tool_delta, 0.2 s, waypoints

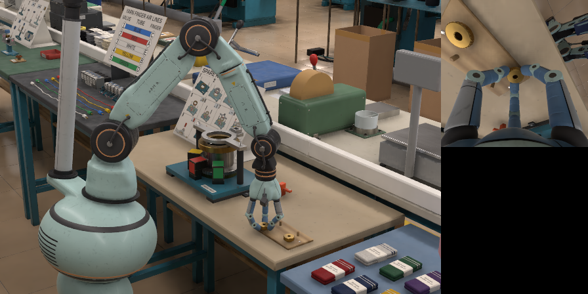R 125 913 1775, 0 100 0, -81 0 58, 24, tips 0 -18 146, 18 10 146, -18 10 145. Base. Camera 937, 0 35 94, 100 0 0

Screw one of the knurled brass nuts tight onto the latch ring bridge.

R500500500500500500485t500510496i485492492m513492494
